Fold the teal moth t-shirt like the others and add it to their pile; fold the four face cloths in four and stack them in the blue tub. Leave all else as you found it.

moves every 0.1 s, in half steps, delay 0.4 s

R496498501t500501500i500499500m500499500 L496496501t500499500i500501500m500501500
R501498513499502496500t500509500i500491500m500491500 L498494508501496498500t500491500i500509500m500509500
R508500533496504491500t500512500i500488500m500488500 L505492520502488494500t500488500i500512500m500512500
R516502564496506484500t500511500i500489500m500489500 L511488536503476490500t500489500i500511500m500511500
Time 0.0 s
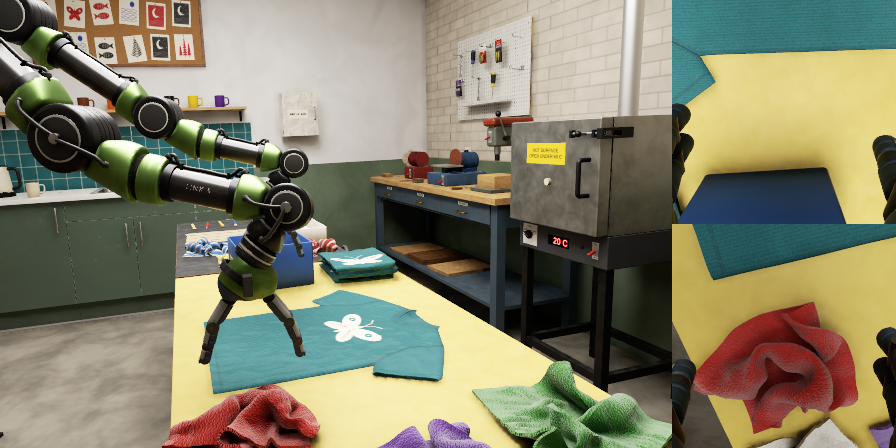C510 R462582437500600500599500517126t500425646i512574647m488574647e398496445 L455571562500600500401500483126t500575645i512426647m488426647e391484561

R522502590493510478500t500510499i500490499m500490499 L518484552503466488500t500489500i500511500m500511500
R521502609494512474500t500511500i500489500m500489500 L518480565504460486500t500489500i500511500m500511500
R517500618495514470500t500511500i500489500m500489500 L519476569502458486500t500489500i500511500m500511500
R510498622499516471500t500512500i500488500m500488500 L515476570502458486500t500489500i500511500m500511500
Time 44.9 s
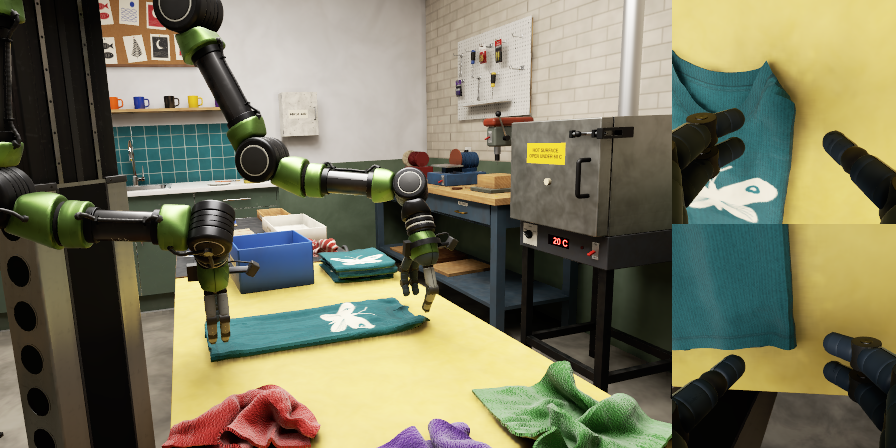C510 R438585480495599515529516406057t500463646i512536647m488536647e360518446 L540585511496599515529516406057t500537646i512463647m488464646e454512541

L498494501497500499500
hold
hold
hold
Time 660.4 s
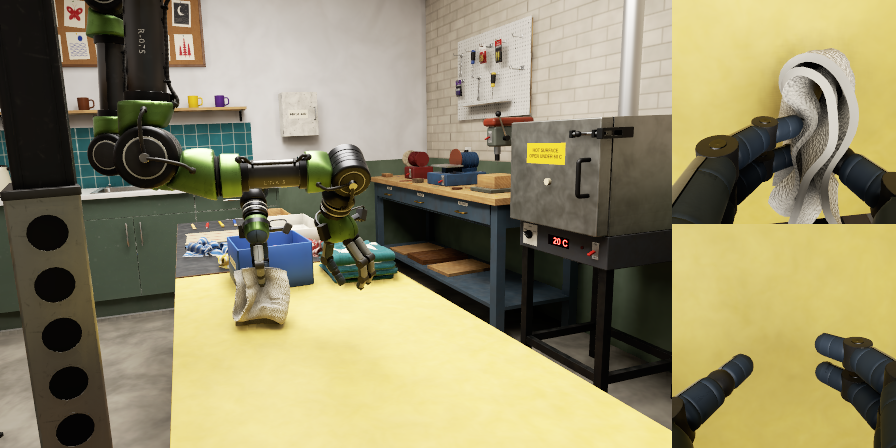C510 R504571497523597507572488431045t500469646i512531646m488530647e419505464 L451579540505600496516495401004t500525643i512505644m488505643e361505562

hold
hold
hold
hold
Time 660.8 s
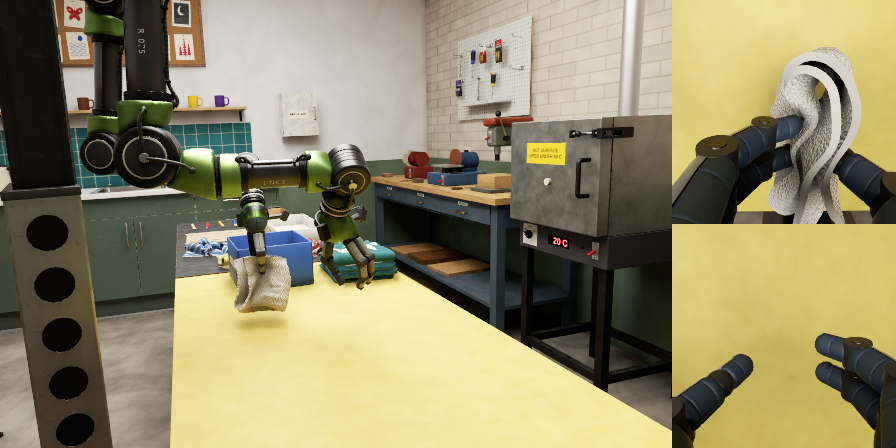C510 R504571497523597507572488431045t500469646i512531646m488530647e419505464 L451573541506600498525497403003t500525643i512504644m488505643e358504562

hold
hold
hold
hold
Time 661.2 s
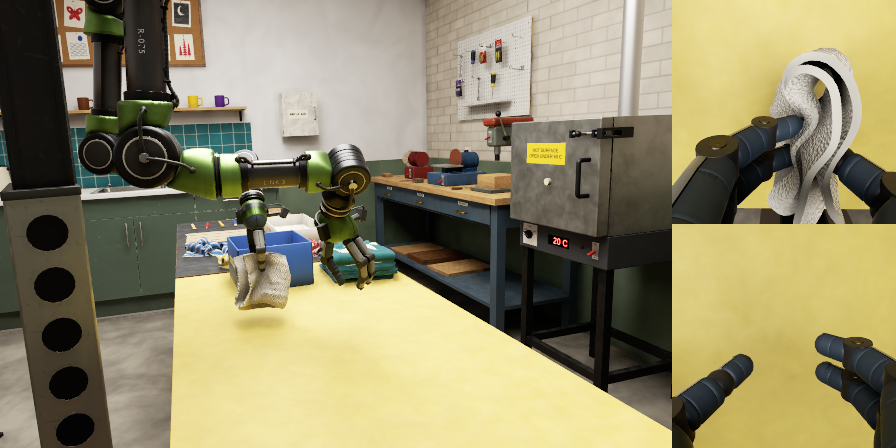C510 R504571497523597507572488431045t500469646i512531646m488530647e419505464 L451572541506600498525497403003t500525643i512504644m488505643e357504562

hold
hold
hold
hold
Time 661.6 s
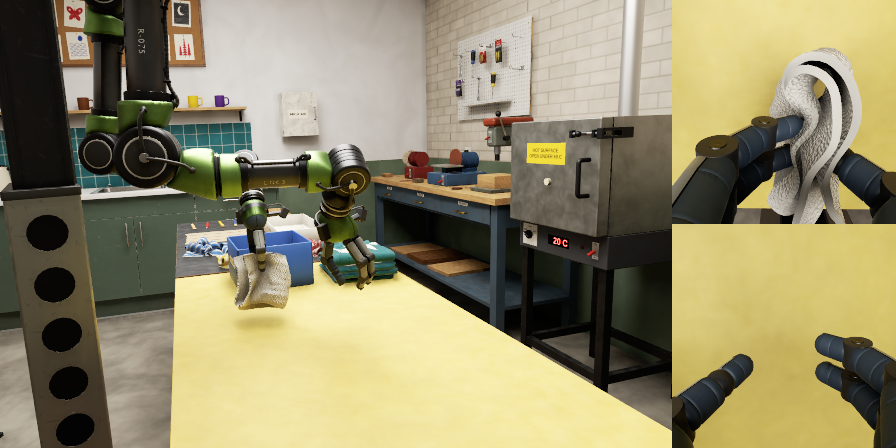C510 R504571497523597507572488431045t500469646i512531646m488530647e419505464 L451572541506600498525497403003t500525643i512504644m488505643e357504562

hold
hold
hold
hold
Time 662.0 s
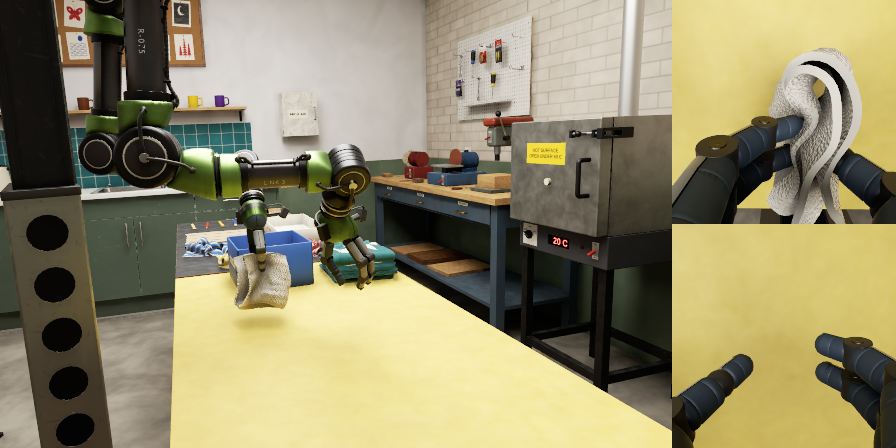C510 R504572497523597507572488431045t500469646i512531646m488530647e419505464 L451572541506600498525497403003t500525643i512504644m488505643e357504562

hold
hold
hold
hold
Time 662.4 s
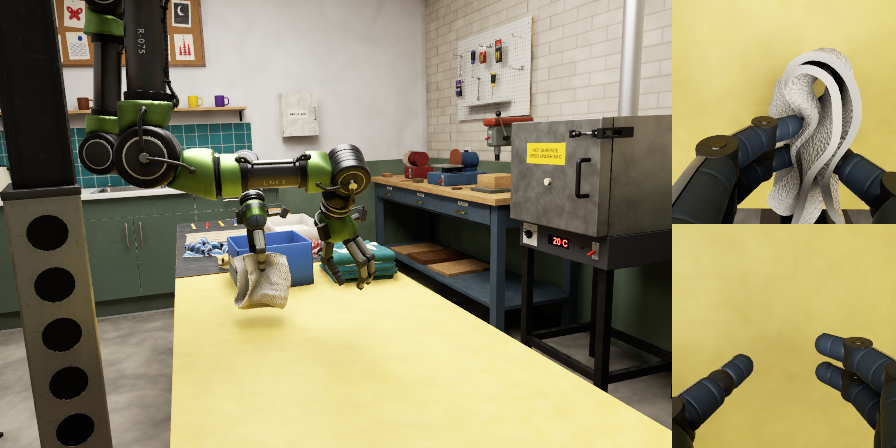C510 R504571497523597507572488431045t500469646i512531646m488530647e419505464 L451572541506600498525497403003t500525643i512504644m488505643e357504562

hold
hold
hold
hold
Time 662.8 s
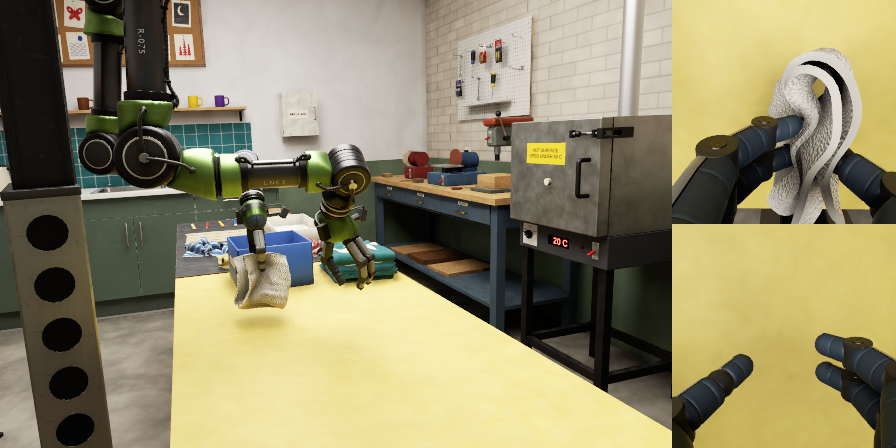C510 R504571497523597507572488431045t500469646i512531646m488530647e419505464 L451572541506600498525497403003t500525643i512504644m488505643e357504562

hold
hold
hold
L498486506501492498500
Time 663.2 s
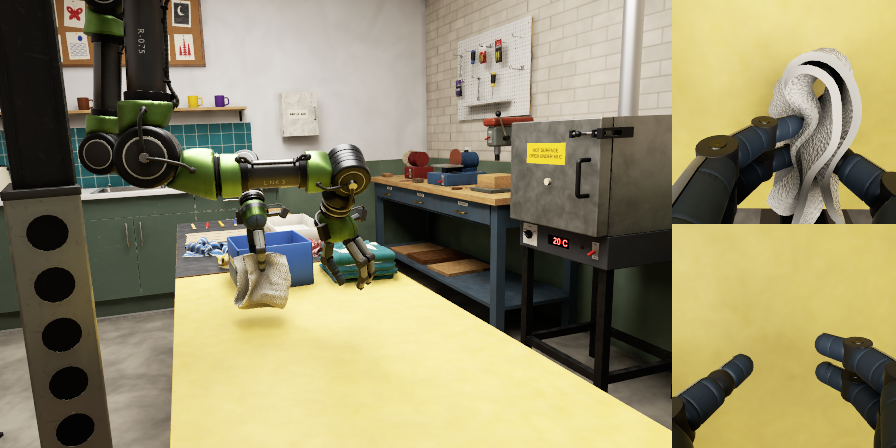C510 R504572497523597507572488431045t500469646i512531646m488530647e419505464 L451572541506600498525497403003t500525643i512504644m488505643e357504562

L497472515502486497500
L496452527501476496500
L493440534502470494500
L494432540502466494500
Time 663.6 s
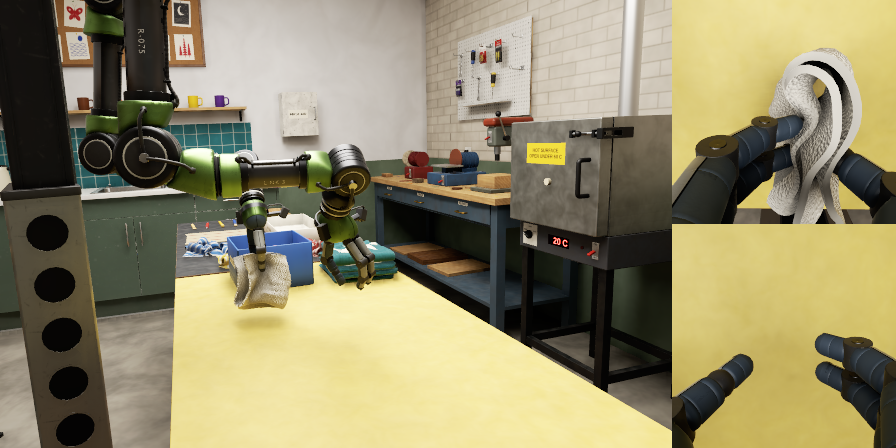C510 R504572497523597507572488431045t500469646i512531646m488530647e419505464 L451572541506600498526497403003t500525643i512504644m488505643e357504562

L493430541503466492500
L495432543503466492500
L494436547502466494500
L497444549501466496500
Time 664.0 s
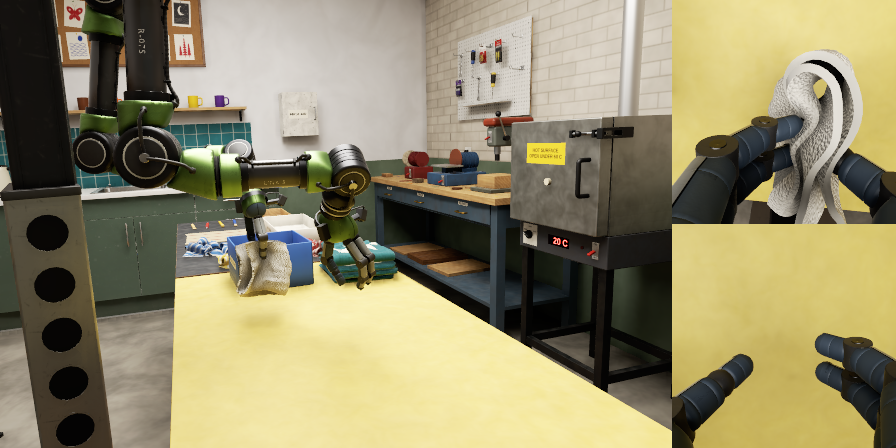C510 R504572497523597507572488431045t500469646i512531646m488530647e419505464 L450563547509600501541497409003t500524643i512504644m488504643e352503561

L500452553498464496500
L501460554497460498500
L502464557497458498500m500514492
L502468560496456499500
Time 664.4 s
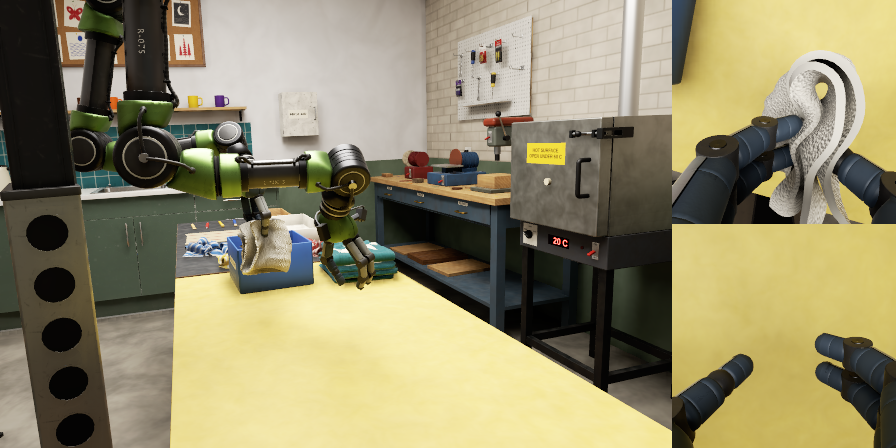C510 R503571497523597507572488431045t500469646i512531646m488530647e419505464 L450553554512599503556496417003t500524643i512504644m488504643e348502559

L503470563496456499500
L504472564496456499500
L505470567496456499500
L505470567496456499500
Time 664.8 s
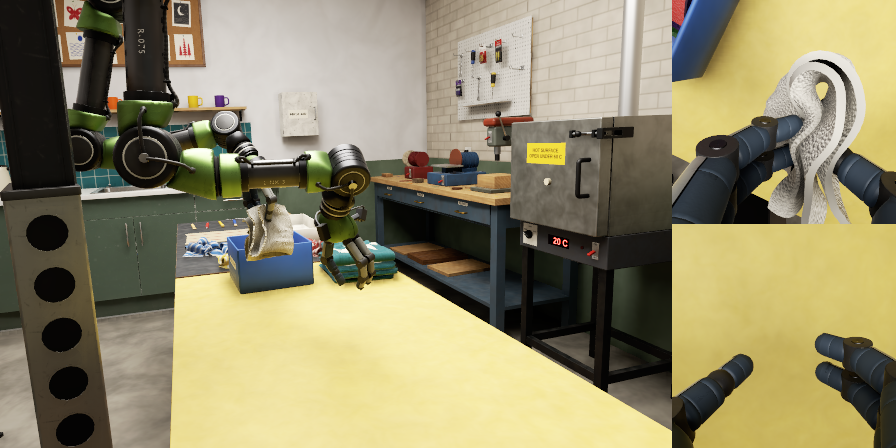C510 R503571497523597507572488431045t500469646i512531646m488530647e419505464 L450546563513599504573493432003t500524643i512504644m488504643e346501556

L505470567494456501500
L503472566494456501500
L503474566496456499500t500479492
L503476566496456499500
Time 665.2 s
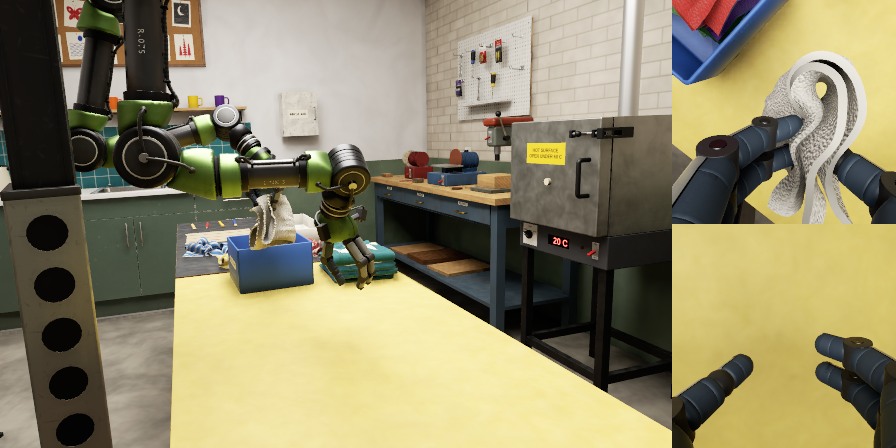C510 R503571497523597507572488431045t500469646i512531646m488530647e419505464 L451541576512599504590491456003t500524643i512505644m488504643e349502552

L502480564496458499500
L502482567497462501500
L503486573497466501500
L503490577498468503500
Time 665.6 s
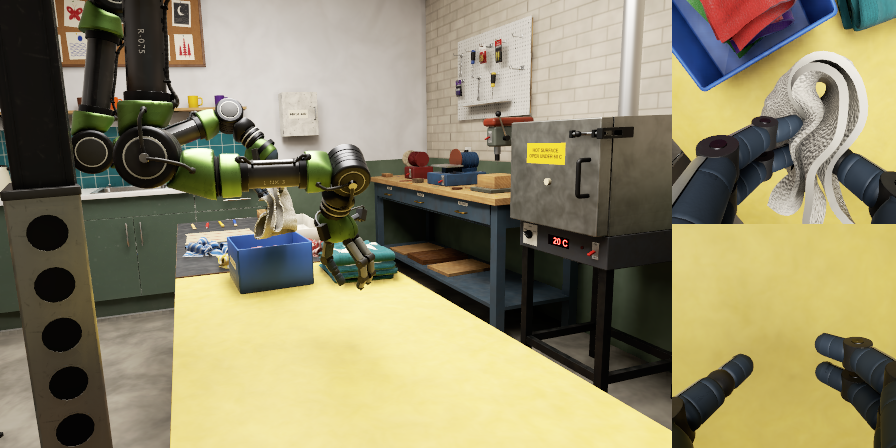C510 R504571497523597507572488431045t500469646i512531646m488530647e419505464 L452537586511599503597490478002t500524643i512504644m488504643e353503552

L502494582498470503500
L500498580498470503500
L500500580498470503500
L500502580498468503500
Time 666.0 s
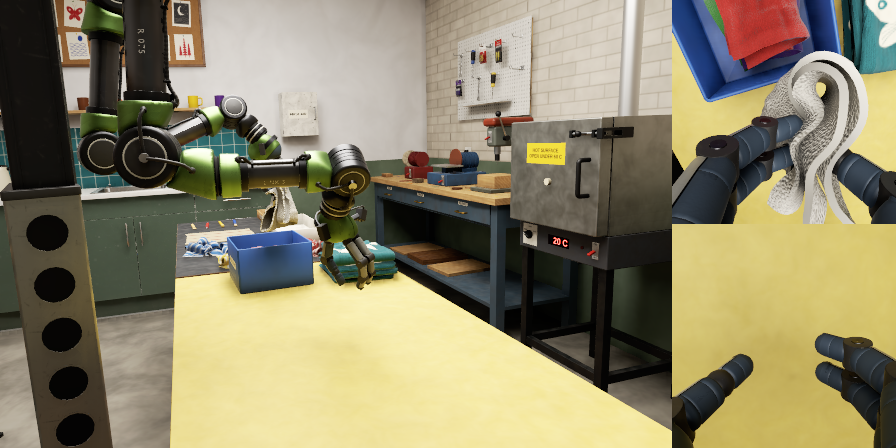C510 R503571497523597507572488431045t500469646i512531646m488530647e419505464 L453534598510599503600490500002t500524643i512504644m488504643e358504552

L501504579498468503500
L503516573498470503500
L506530562498476506500
L506544543498486506500
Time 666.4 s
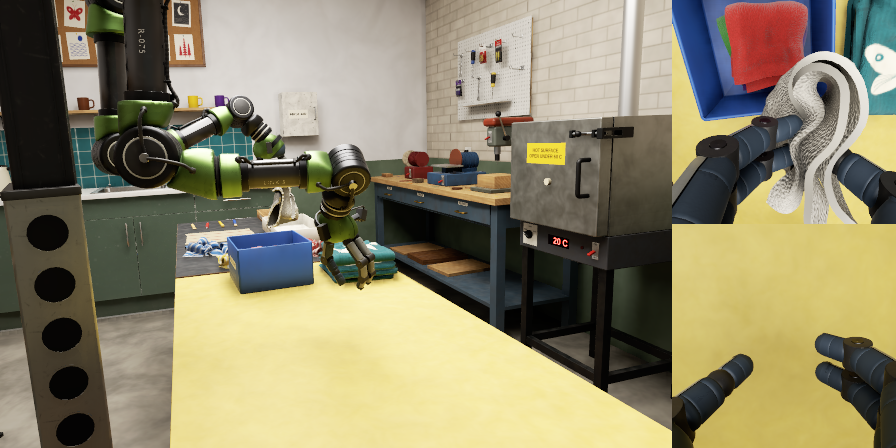C510 R504571497523597507572488431045t500469646i512531646m488530647e419505464 L454534613507600502598493520002t500524643i512504645m488504644e368505557

L507550525498494506500
L505546511498498506500
L503534502
L502520501
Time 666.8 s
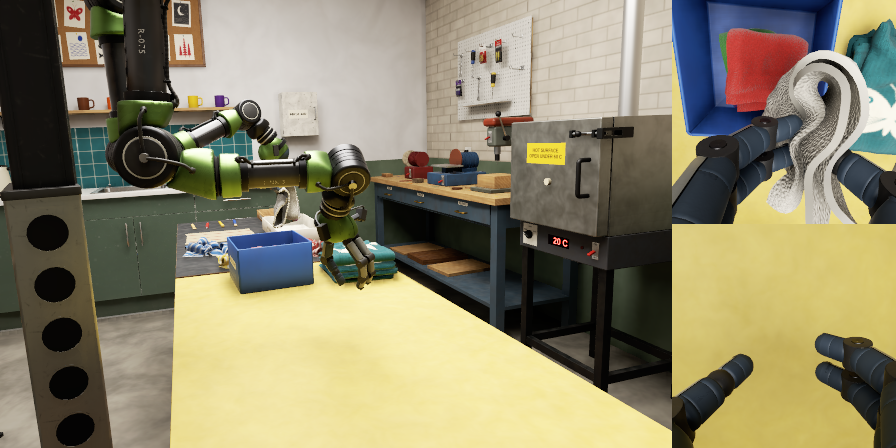C510 R503571497523597507572488431045t500469646i512531646m488530647e419505464 L455539625503600501594497533002t500523643i512504645m488504644e374505562

hold
L498502499
hold
hold
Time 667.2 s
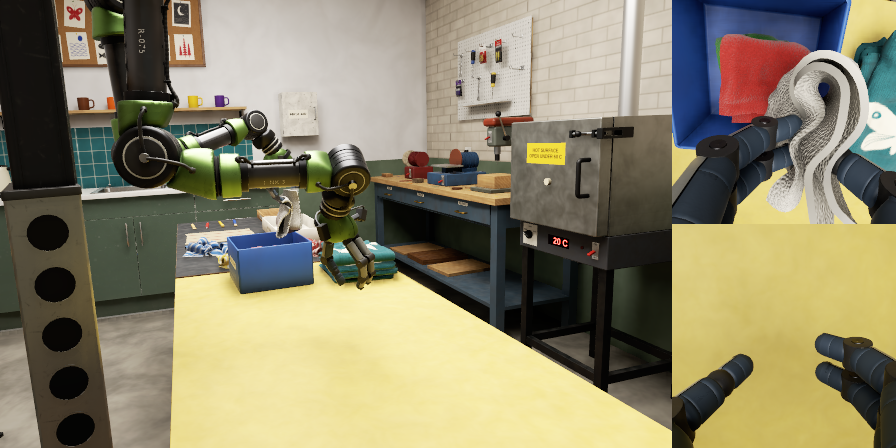C510 R503571497523597507572488431045t500469646i512531646m488530647e419505464 L456546626501600500594500534002t500523643i512504645m488504644e375505563

hold
hold
L497498498
hold
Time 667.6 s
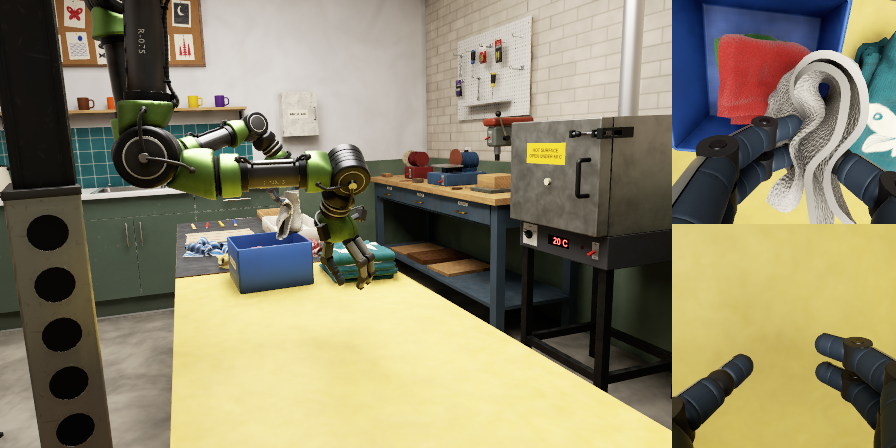C510 R503571497523597507572488431045t500469646i512531646m488530647e419505464 L456546626501600500594499534002t500523643i512504645m488504644e375505563

hold
L498498499
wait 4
L498500499502498497500
L499504497504498491500
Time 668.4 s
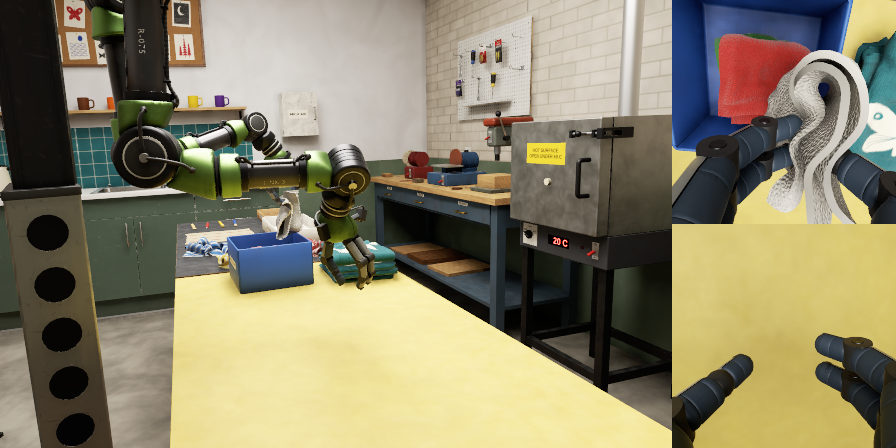C510 R503571497523597507572488431045t500469646i512531646m488530647e419505464 L455546626501600500594499534002t500523643i512504645m488504644e375505563

L501508498507498483500
L501512498506500477500
L501514498508500474500
L502514501509500472500
L501516498509498472500
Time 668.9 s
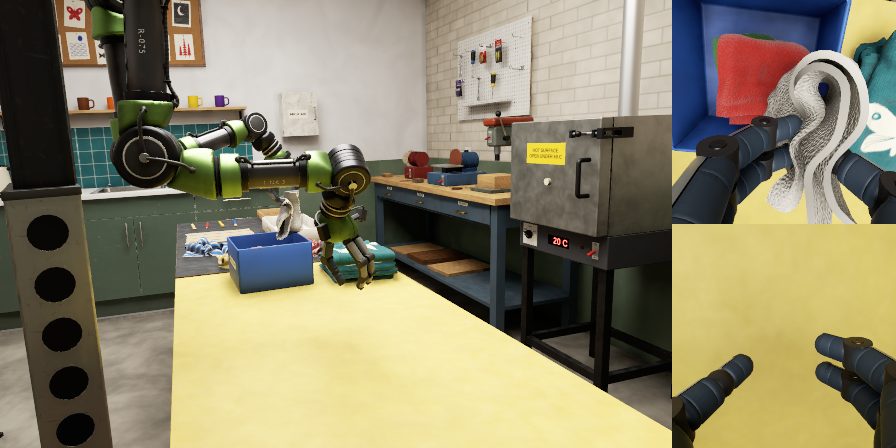C510 R504572497523597507572488431045t500469646i512531646m488530647e419505464 L456546626503600501594496534002t500523643i512504645m488504644e373505561

L500516500509498472500t500479492
L501518498508500474500
L501520498507500476500
L501524498506500477500
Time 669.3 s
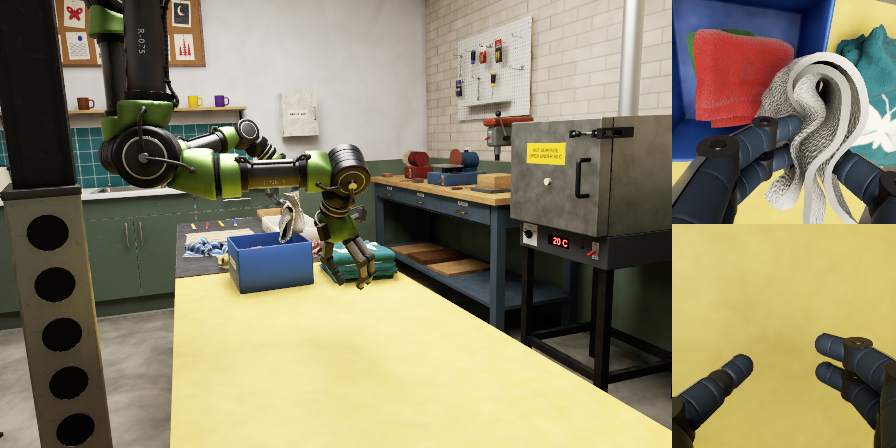C510 R503571497523597507572488431045t500469646i512531646m488530647e419505464 L457548626516599505593483534002t500524643i512504644m488504644e369505558

L498528499505500482500
L497530501504500483500
L494532498504500483500
L491532499504498488500
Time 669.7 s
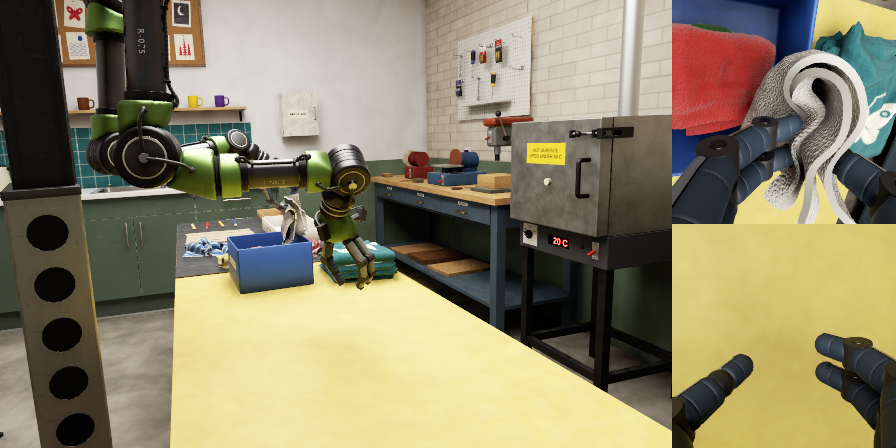C510 R503571497523597507572488431045t500469646i512531646m488530647e419505464 L458551626531595510589468533002t500524643i512505644m488504643e365505553

L488530496503498492500
L485528494
L483526493
L483524493501500498500
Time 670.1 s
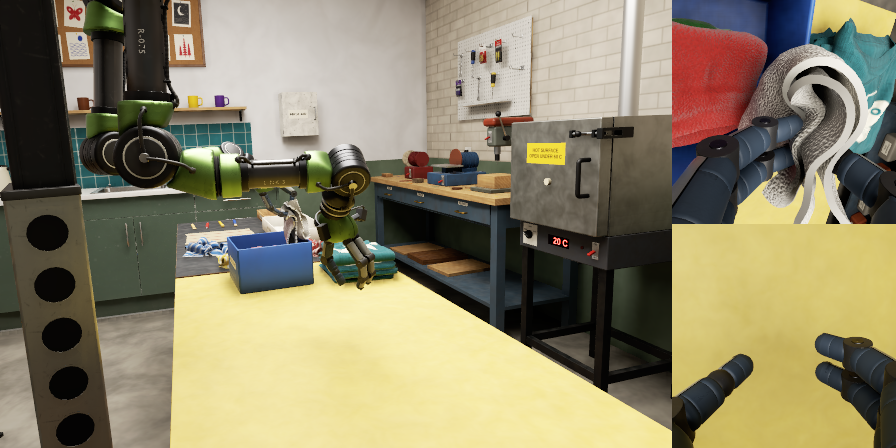C510 R504571497523597507572488431045t500469646i512531646m488530647e419505464 L458557626540591512585458531002t500524643i512505644m488505643e363504550

L485520494
L486516495
L490510498
L494506498
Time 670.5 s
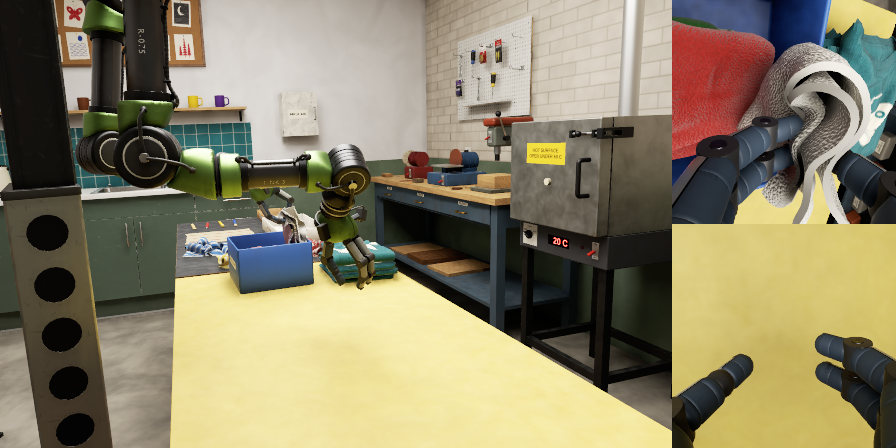C510 R504571497523597507572488431045t500469646i512531646m488530647e419505464 L456562626543589514584455531002t500524643i512505644m488505643e362504548

hold
hold
hold
L494502498499500502500
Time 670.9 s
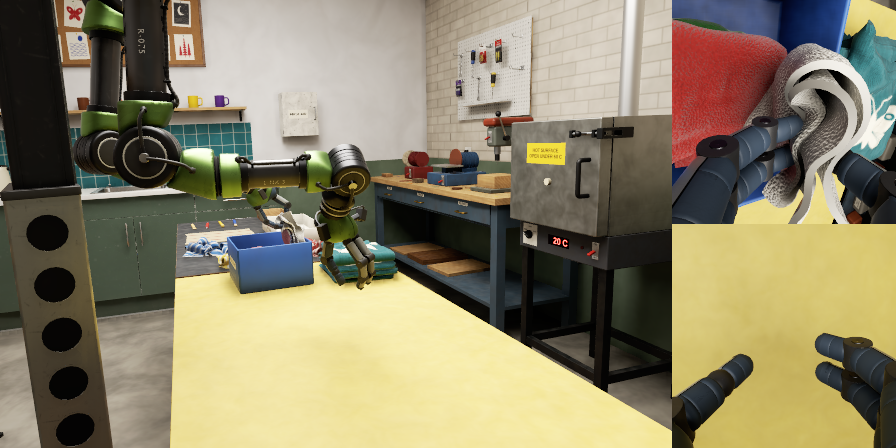C510 R504571497523597507572488431045t500469646i512531646m488530647e419505464 L454565625543589514583454531002t500524643i512505644m488505643e361503547

L488506496
L482510495498500503500
L476514493498500506500
L474516492497500508500
L474516492497500508500
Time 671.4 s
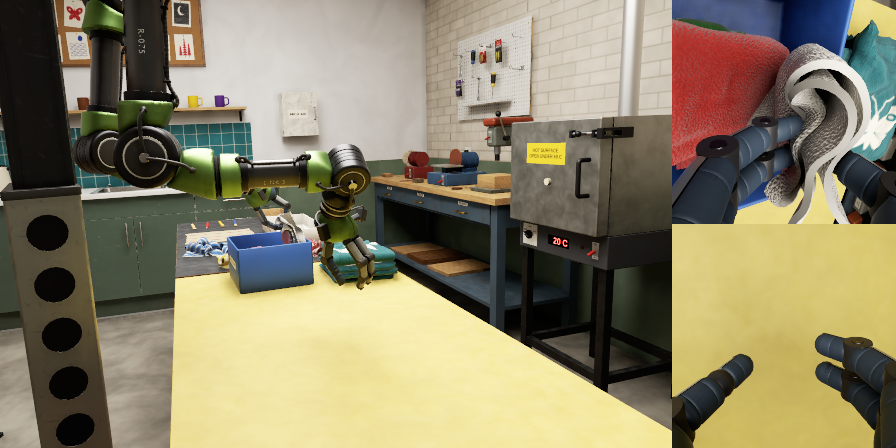C510 R504571497523597507572488431045t500469646i512531646m488530647e419505464 L453566625543589514584455531002t500524643i512505644m488505643e361503547

L474516492497500508500
L474516492497500508500
L474516492497500508500
L474516492496500509500
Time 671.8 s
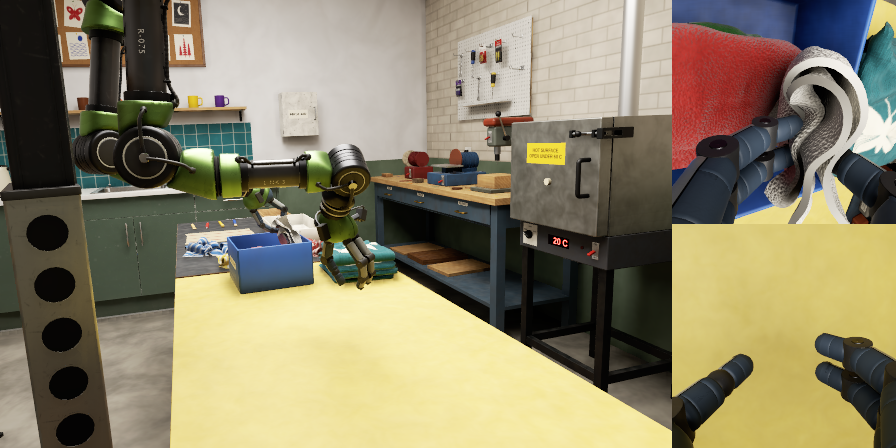C510 R503571497523597507572488431045t500469646i512531646m488530647e419505464 L450568624540591512585458532002t500524643i512505644m488505643e361503545

L474516492496500512500
L474514492497498515500
L474514492496500517500
L474512492496500517500
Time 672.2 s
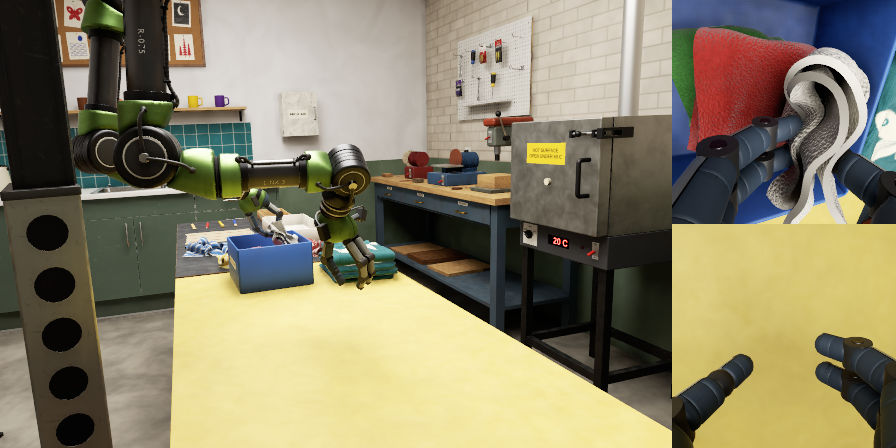C510 R504571497523597507572488431045t500469646i512531646m488530647e419505464 L445571623535593511587463532002t500524643i512505644m488505643e360503544

L476512493494500515500
L477510494495498514500
L482508495496498512500
L486506495m500515492
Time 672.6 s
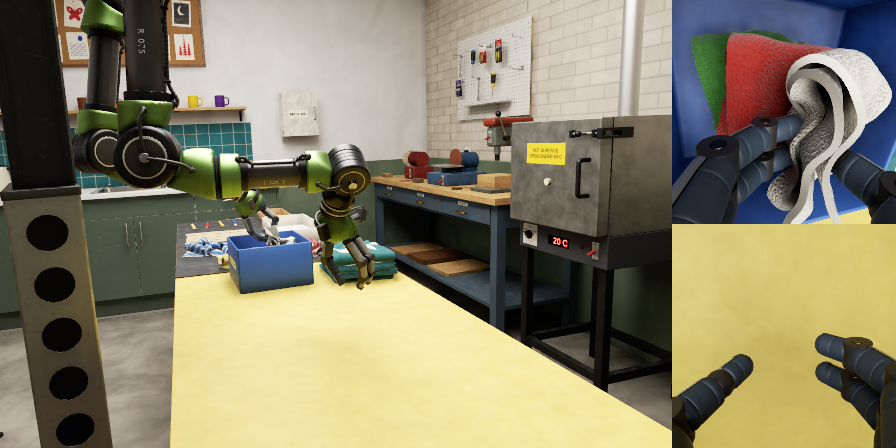C510 R504571497523597507572488431045t500469646i512531646m488530647e419505464 L442574622528595509590470533002t500524643i512504645m488504644e360503544

L491502496499500504500
hold
hold
hold
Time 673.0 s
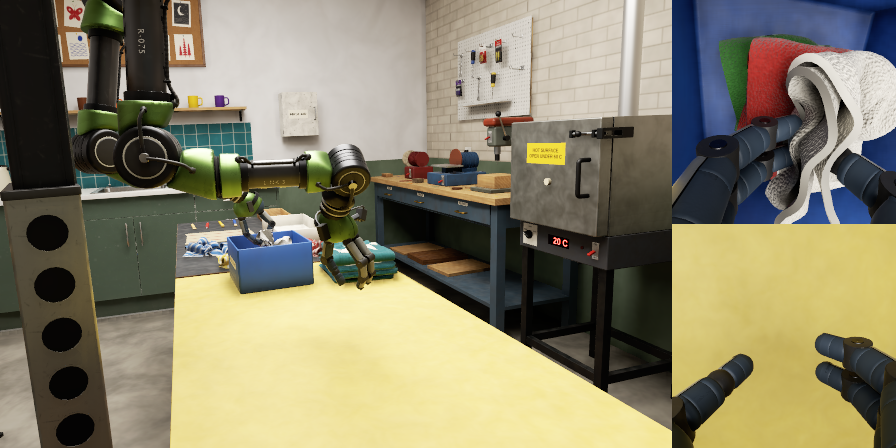C510 R504571497523597507572488431045t500469646i512531646m488530647e419505464 L438576621520598507592479534002t500524643i512504645m488504644e360503544

Lt500478492
hold
Lt500479492
L498500499499500502500t500484495i500505495m500505496
L496498499498500503500t500497500i500484501m500483502
L496498499498500506500t500507502i500468502m500467503
L496496499497500508500t500510502m500470502
L498496499497500508500t500512502i500474500m500473500
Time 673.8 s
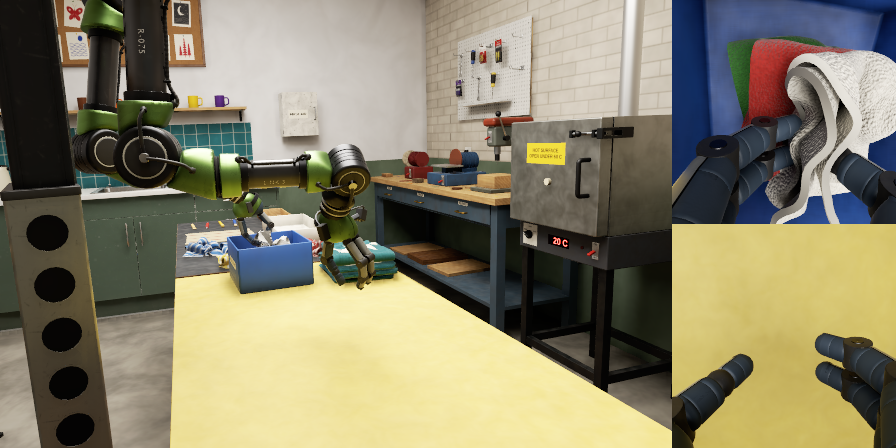C510 R504571497523597507572488431045t500469646i512531646m488530647e419505464 L437576620518598506592481534002t500524643i512504645m488505644e360503544

L497496498497500508500t500505501i500488500m500488500
L497496498498500506500i500495500m500495500
L497496498498500506500
L497496498498500506500m500501500
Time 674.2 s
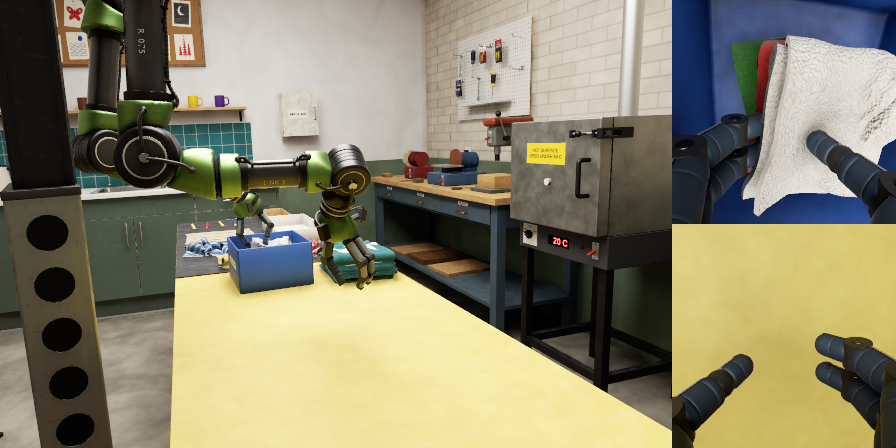C510 R503571497523597507572488431045t500469646i512531646m488530647e419505464 L436576620515599505593484534030t500527645i512480647m488480647e361503545

L497496498498500506500
L496496499497500508500
L496496499497500508500
L496498499497500508500
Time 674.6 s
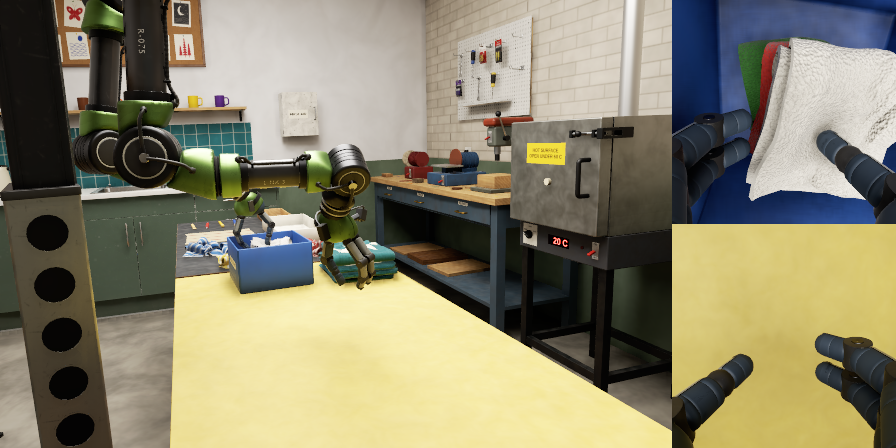C510 R504571497523597507572488431045t500469646i512531646m488530647e419505464 L436576620511599503593489534047t500533646i512469647m488468647e361503546

L497498498498500506500
L497498498500500507500
L497496498498500506500
L498496499499500504500
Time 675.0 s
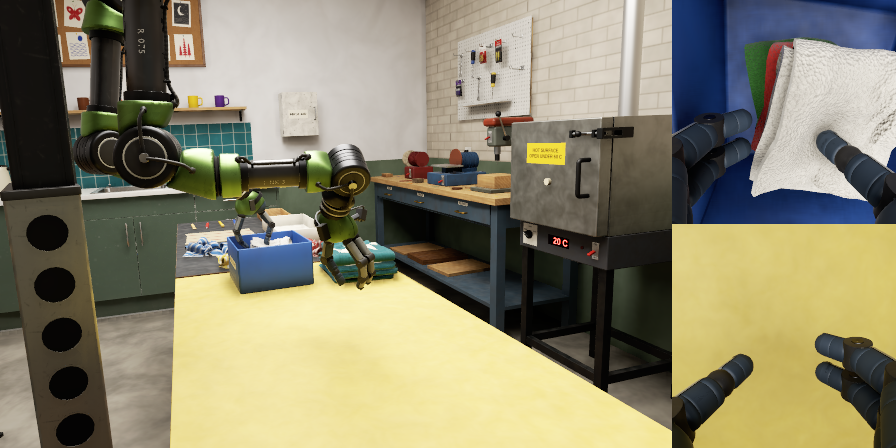C510 R503571497523597507572488431045t500469646i512531646m488530647e419505464 L435575620507600502594493534047t500533646i512469647m488469647e362504547

hold
hold
hold
L496502499
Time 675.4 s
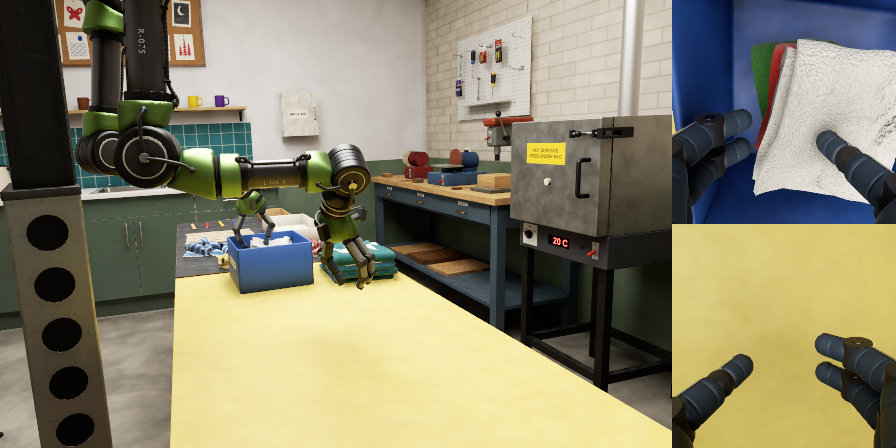C510 R504571497523597507572488431045t500469646i512531646m488530647e419505464 L435575620503600501594497534047t500533646i512469647m488469647e362504548

L496504499501500498500
L497508498501500496500
L497510498502500494500
L498512499503500492500
L498512499503500492500
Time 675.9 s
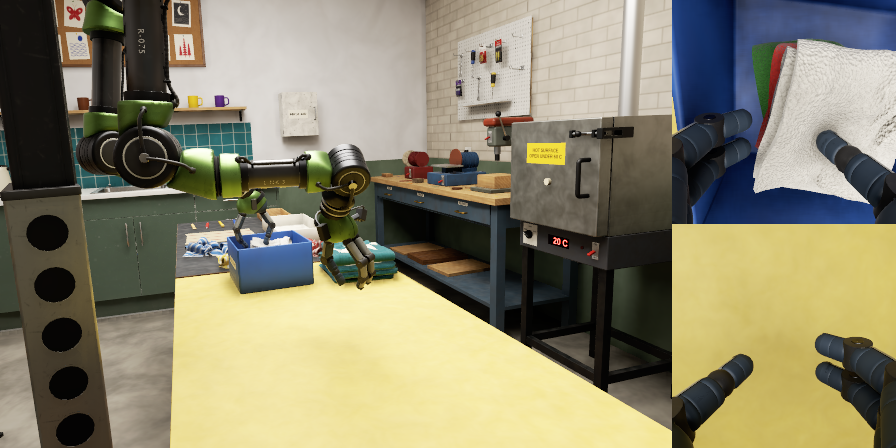C510 R504571497523597507572488431045t500469646i512531646m488530647e419505464 L435575620502600501594498534047t500533646i512469647m488469647e362504548

L498512499503500492500
L498510499503500492500
L497508501
L498506499501500496500
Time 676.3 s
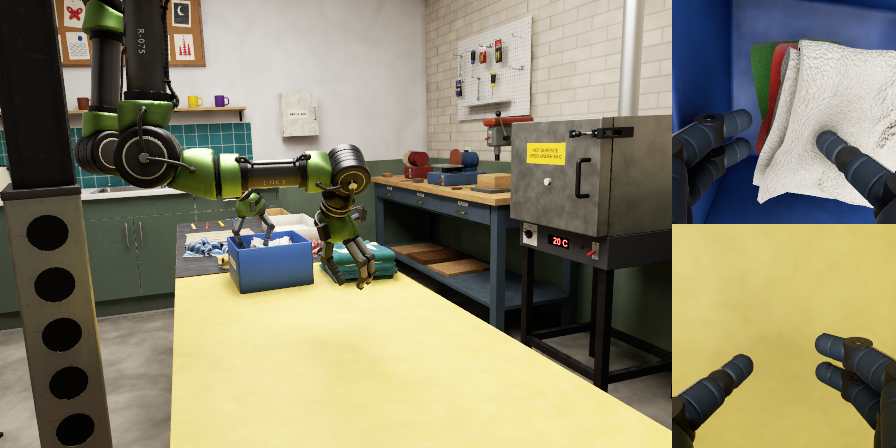C510 R504571497523597507572488431045t500469646i512531646m488530647e419505464 L435577619505600502594494534047t500532646i512469647m488469647e362504547

hold
L498502499
Lt500499499
hold
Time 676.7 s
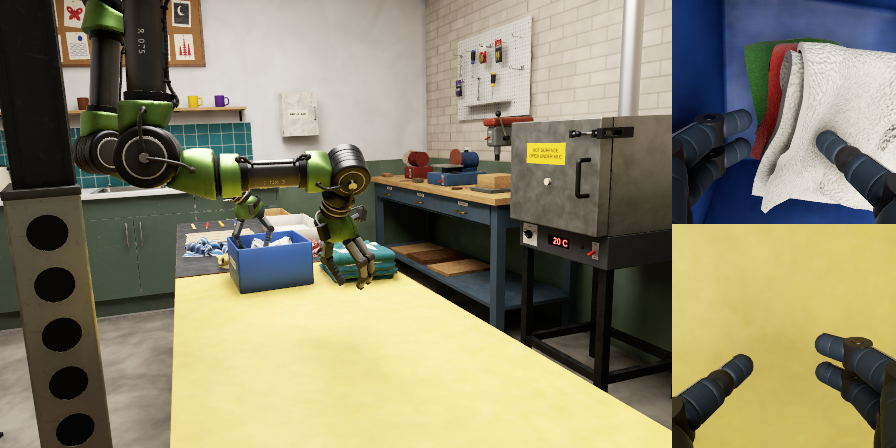C510 R503571497523597507572488431045t500469646i512531646m488530647e419505464 L435578620509600503594490534047t500532646i512469647m488469647e361503546

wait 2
Lt500501500
hold
Lt500496501i500505500m500505500
L500498500t500496501
L503498499i500505500m500505500
L504498501t500495500i500505500m500505500
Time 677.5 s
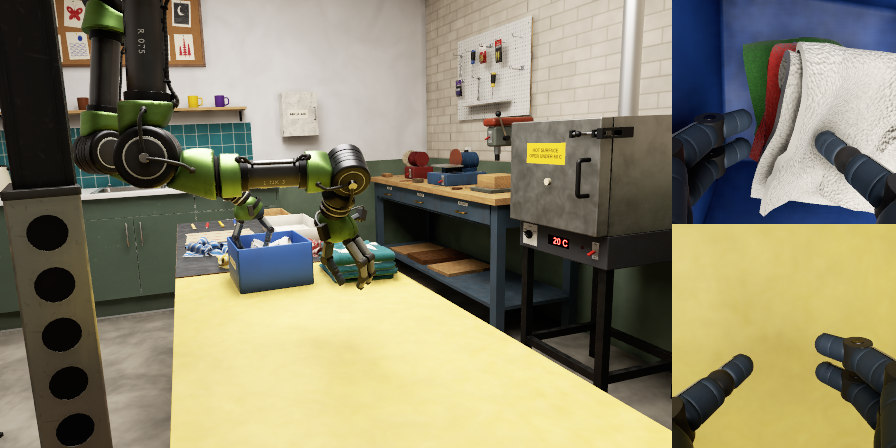C510 R503571497523597507572488431045t500469646i512531646m488530647e419505464 L435579620510599503593489534046t500531645i512469647m488469647e361503546

L506498502t500494500i500505500m500505500
L506498502i500505500m500505500
L506498502t500495500i500505500m500505500
L506500502t500494500i500505500m500505500
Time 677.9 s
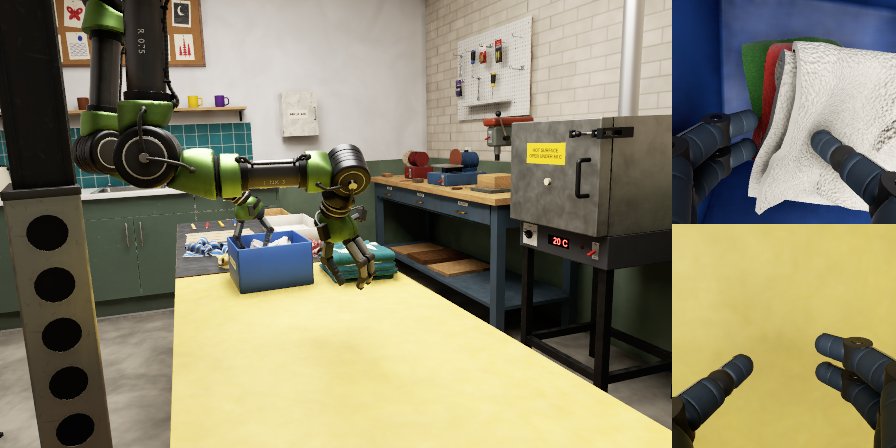C510 R503571497523597507572488431045t500469646i512531646m488530647e419505464 L435579620510599503593489534038t500528646i512474647m488473647e361503546

L506498502t500494500i500505500m500505500
L504498501t500494500i500505500m500505500
L504498501t500494500i500505500m500505500
L504500501t500494500i500505500m500505500
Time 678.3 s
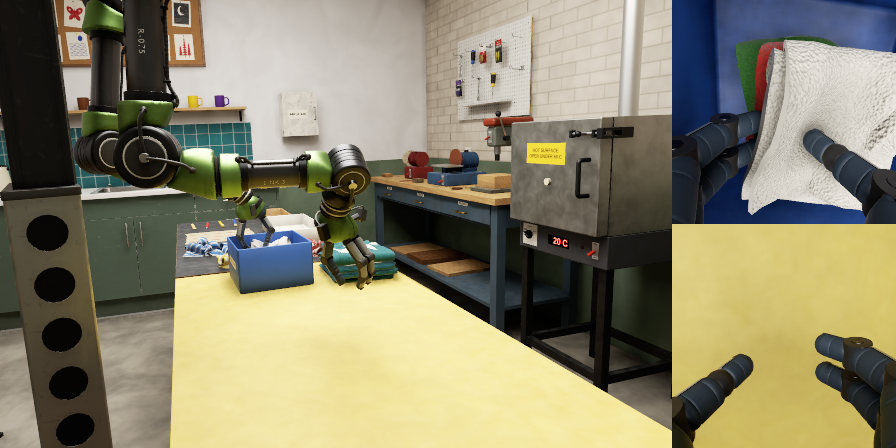C510 R504571497523597507572488431045t500469646i512531646m488530647e419505464 L437579620510599503593489534024t500521646i512480647m488480647e362504547

L506498502t500494500i500505500m500505500
L506498502t500494500i500506500m500505500
L506498502t500493499i500506500m500506500
Lt500492499i500506500m500506500
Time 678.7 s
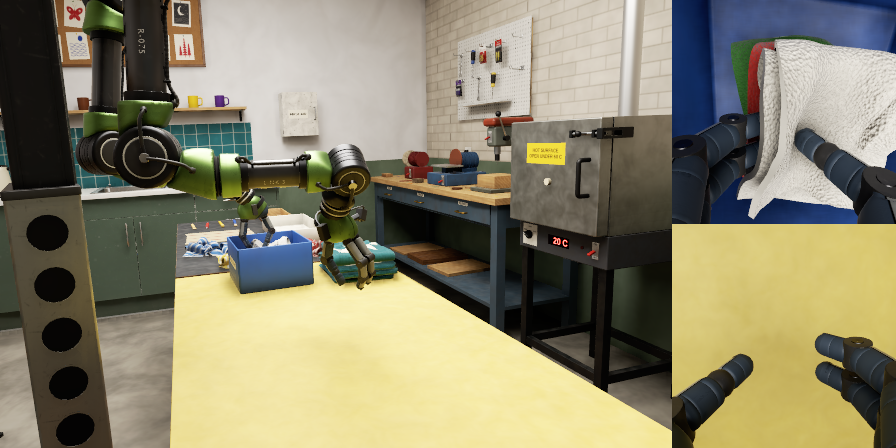C510 R504571497523597507572488431045t500469646i512531646m488530647e419505464 L438579620510599503593490534014t500516646i512485647m488484647e362504548

Lt500497499i500507499m500507499
Li500508499m500508499
Li500506498m500509498
Li500503498
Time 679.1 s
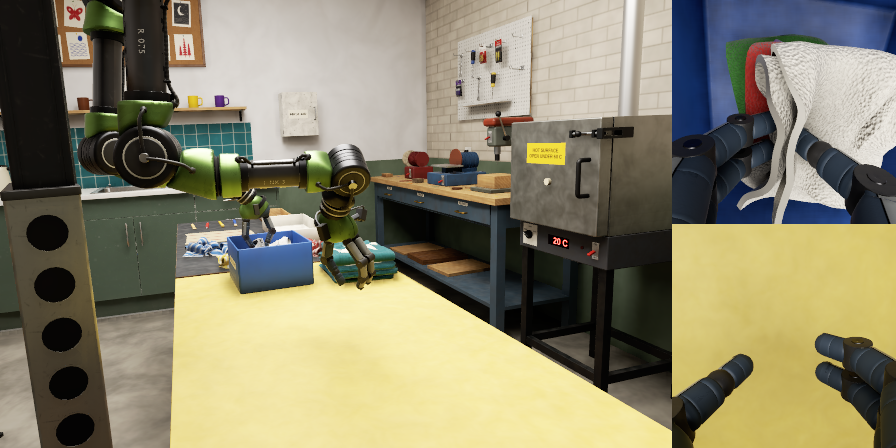C510 R503571497523597507572488431045t500469646i512531646m488530647e419505464 L439579621510599503593490534006t500512647i512488648m488488648e363504549

Lt500494498i500505498m500504498
Lt500484493i500512495m500511495
Lt500475487i500520491m500518491
Lt500469482i500524488m500523488
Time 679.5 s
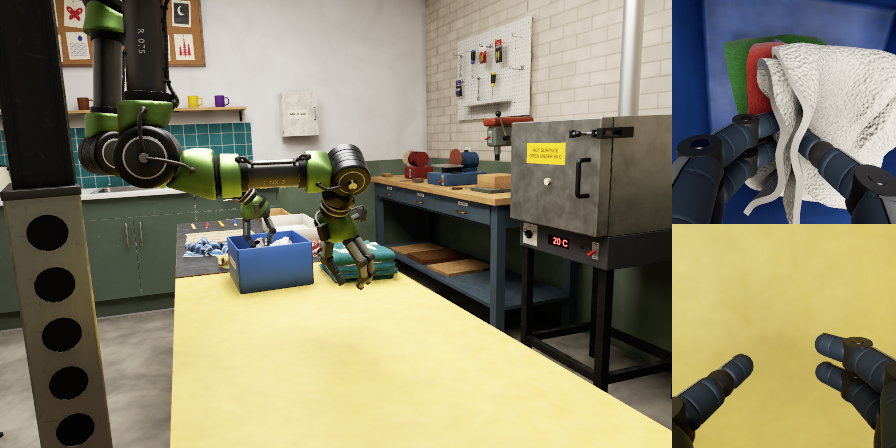C510 R503571497523597507572488431045t500469646i512531646m488530647e419505464 L439579621510599503593490534006t500514648i512491648m488492648e363504549

hold
Lt500471483
hold
L498496499
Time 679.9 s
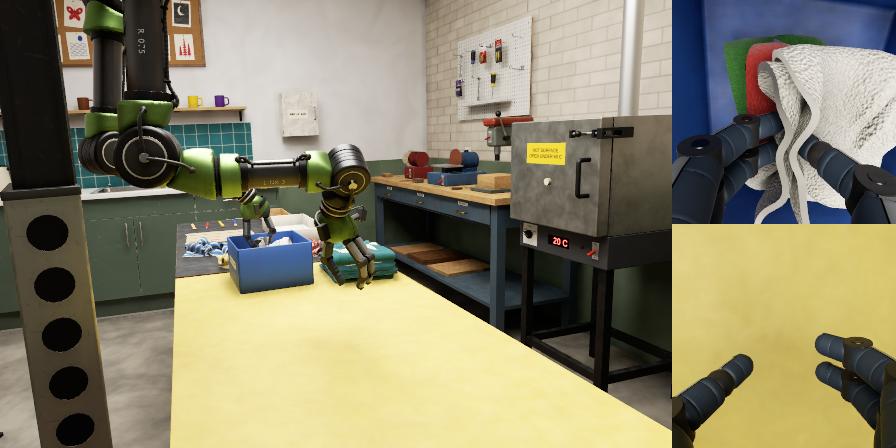C510 R503571497523597507572488431045t500469646i512531646m488530647e419505464 L439579621510599503593490534003t500512647i512492647m488493647e363504549

L498492499
L498488499501500498500
L498484499
L497482498
L497480498501500496500
L498480499
